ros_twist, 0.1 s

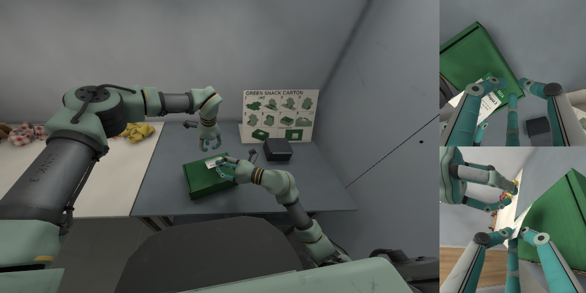R 466 -59 945, 59 77 -23, -29 -7 -95, 0, tips 0 -8 147, 6 4 146, -6 4 146. L 565 -27 957, 12 3 -99, 97 22 12, 23, tips 0 20 146, 17 -10 147, -17 -10 146. Base. Head -8 46. Camera 106 -12 1433, 68 -10 -72, -14 -99 0

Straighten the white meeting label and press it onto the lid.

right_twist: {linear: {x: 0.000, y: 0.000, z: 0.000}, angular: {x: 0.00, y: 0.00, z: 0.00}}
right_gripper: {position: 0.000}
right_thumb: {thumb_x: 0.000, thumb_y: 0.000, thumb_z: 0.000}
right_index: {index_x: 0.000, index_y: 0.000, index_z: 0.000}
right_middle: {middle_x: 0.000, middle_y: 0.000, middle_z: 0.000}
left_twist: {linear: {x: 0.000, y: 0.000, z: 0.000}, angular: {x: 0.00, y: 0.00, z: 0.00}}
left_gripper: {position: 0.024}
left_thumb: {thumb_x: 0.000, thumb_y: 0.000, thumb_z: 0.000}
left_index: {index_x: 0.000, index_y: 0.000, index_z: 0.000}
left_middle: {middle_x: 0.000, middle_y: 0.000, middle_z: 0.000}
cmd_vel: {linear: {x: 0.000, y: 0.000}, angular: {z: 0.00}}
head: {pan: 0.00, tilt: 0.00}
